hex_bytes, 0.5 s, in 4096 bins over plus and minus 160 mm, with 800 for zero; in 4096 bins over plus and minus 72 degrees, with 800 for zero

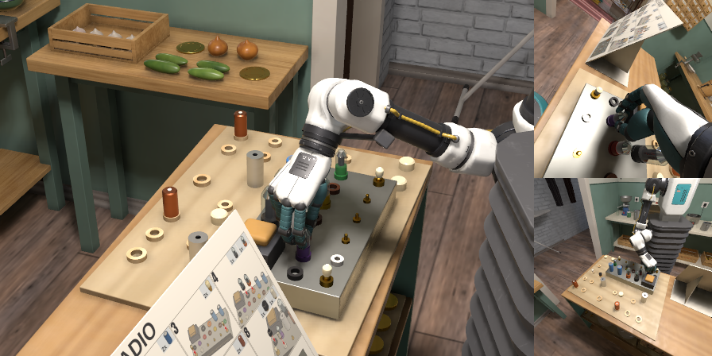R 56 777 1055, -2 100 -3, -57 -4 -82, 11, tips 14 33 124, 24 60 125, 5 57 125, -10 43 56, -22 42 51. Base. Camera 882, 0 53 85, 100 0 0

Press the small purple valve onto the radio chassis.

7F381576A800800800FF07FB7C681B80C81480680281780B800800800800800800800800800
